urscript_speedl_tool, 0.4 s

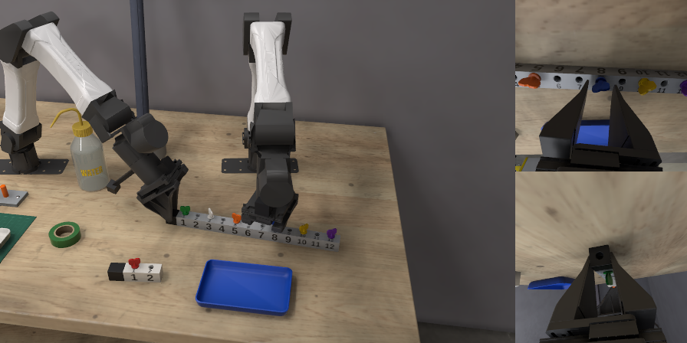R -185 690 833, 60 79 -14, 22 0 98, 25. L 49 665 782, -1 100 -1, 93 0 -37, 32. Camera 710, 1 57 82, 100 -1 0

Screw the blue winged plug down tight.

speedl(in_tool([0.000, 0.000, 0.000, 0.00, 0.00, 0.00]), a=5) # right
rq_move(206) # right
speedl(in_tool([0.004, 0.006, 0.000, -0.01, 0.01, -2.24]), a=5) # left
rq_move(145) # left
